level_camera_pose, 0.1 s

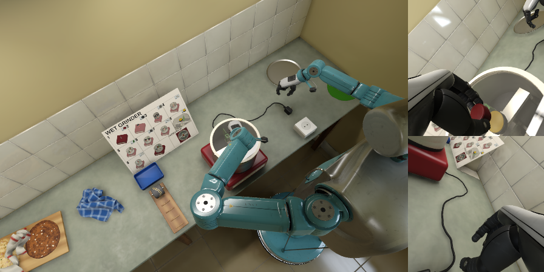R 352 1151 811, 0 100 0, -98 0 17, 20, tips 15 23 124, 15 71 126, 6 43 75. L 73 1007 490, 0 100 0, 26 0 -97, 23, tips 14 -27 124, 21 -66 125, 4 -66 125. Base. Camera 1289, -6 89 44, 100 7 0
R588788453500600500402500517020t500500500i500500500m500500500 L518752372500600500526500403023t500500500i500500500m500500500 B500500500

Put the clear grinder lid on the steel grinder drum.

L518752373499600501526501403009t502483495i499511497m500507497
